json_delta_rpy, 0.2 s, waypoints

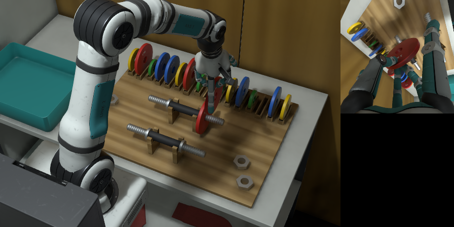R 578 -114 278, 20 0 -98, 0 100 0, 8, tips 0 -12 146, 95 -31 143, 7 10 146, -6 10 146, -89 -29 145. Base. Camera -482 -537 1354, 60 33 -73, 45 -89 -3

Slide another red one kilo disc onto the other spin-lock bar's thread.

{"arm": {"position": {"x": -48.8, "y": -21.8, "z": -1.7}, "rotation": {"roll": -0.3, "pitch": 0.7, "yaw": 0.0}, "grip": 0.07, "thumb": {"thumb_x": 0.0, "thumb_y": 25.5, "thumb_z": -19.7}, "index": {"index_x": 4.6, "index_y": -1.6, "index_z": -3.7}, "middle": {"middle_x": -12.7, "middle_y": -20.8, "middle_z": -17.0}, "ring": {"ring_x": 12.1, "ring_y": -22.9, "ring_z": -18.0}, "little": {"little_x": 0.7, "little_y": 0.4, "little_z": 0.4}}, "base": {"forward": 0.1, "left": -0.2, "turn_left": 0.0}}
